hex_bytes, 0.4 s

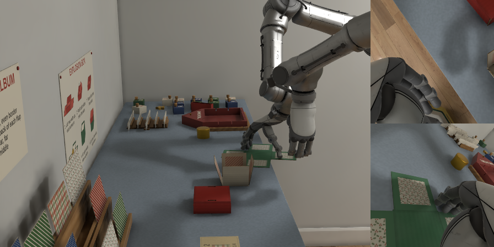R 237 581 1764, -1 100 0, -67 -1 75, 104, tips 8 -21 127, 25 123 129, 6 120 130, -11 124 125. L 289 474 1486, 0 77 64, 1 -64 77, 21, tips 15 -32 135, 24 -69 135, 6 -69 135, -11 -70 131. Base. Camera 591, -1 26 97, 100 3 0

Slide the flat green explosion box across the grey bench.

81D81A81B8077F88000008008008008008008008048147FB8008008008327ED8138007F87F9CD38008008008008008008008008008008008007EB7FA800
